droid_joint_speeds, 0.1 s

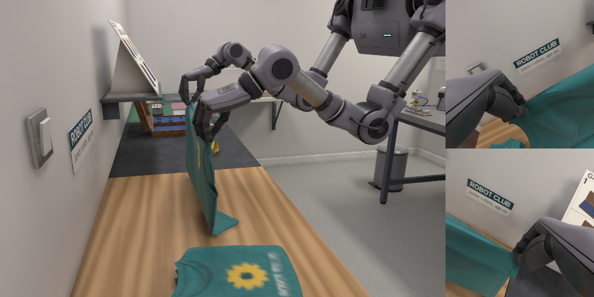R joints 24 -3 104 6 -76 4, 623 -219 287, 25 19 -95, 97 0 26, 0, tips 14 37 124, 21 52 126, 5 52 126, -11 47 122, -28 49 109. L joints 24 -4 104 6 -75 3, 624 208 288, 25 -20 -95, -96 2 -26, 1, tips 15 -35 125, 21 -52 126, 5 -52 126, -11 -48 122, -28 -49 109. Torso joints 566. Base. Camera 732 987 501, -18 -94 -31, -98 19 -1

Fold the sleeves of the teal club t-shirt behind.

[0.06, 0.02, -0.30, 0.02, 0.23, -0.02, 1.00, 0.000, 0.000, 0.000, 0.000, 0.000, 0.000, 0.000, 0.000, 0.000, 0.000, 0.000, 0.000, 0.000, 0.000, 0.000, 0.07, -0.04, -0.30, -0.09, 0.23, -0.01, 1.00, 0.000, 0.000, 0.000, 0.000, 0.000, 0.000, 0.000, 0.000, 0.000, 0.000, 0.000, 0.000, 0.000, 0.000, 0.000, 0.000, 0.000, 0.000, 0.00]
